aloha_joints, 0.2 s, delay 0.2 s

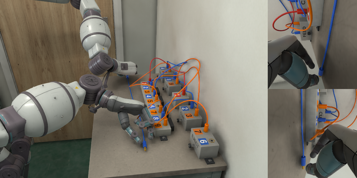R joints 34 53 -42 111 -17 -74 22, 672 -446 875, 25 -81 -54, 96 25 8, 8, tips 21 38 153, 23 78 155, 9 54 93. L joints 99 12 -124 93 30 -104 72, 705 81 875, 14 83 -54, -99 11 -8, 8, tips 21 -38 153, 24 -79 155, 8 -54 92. Torso joints 525. Camera 537 -1015 1372, 16 87 -47, 98 -19 -2
[1.728, 0.206, -2.158, 1.630, 0.519, -1.818, 1.255, 0.07, 0.021, -0.038, 0.153, 0.024, -0.079, 0.155, 0.008, -0.054, 0.092, 0.601, 0.925, -0.740, 1.932, -0.298, -1.284, 0.377, 0.06, 0.021, 0.038, 0.153, 0.023, 0.078, 0.155, 0.009, 0.054, 0.093, 0.525]

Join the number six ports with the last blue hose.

[1.689, 0.154, -2.189, 1.556, 0.505, -1.864, 1.239, 0.07, 0.021, -0.037, 0.154, 0.023, -0.079, 0.155, 0.008, -0.055, 0.092, 0.589, 0.891, -0.772, 1.889, -0.413, -1.289, 0.389, 0.07, 0.021, 0.037, 0.153, 0.023, 0.078, 0.155, 0.009, 0.054, 0.093, 0.525]
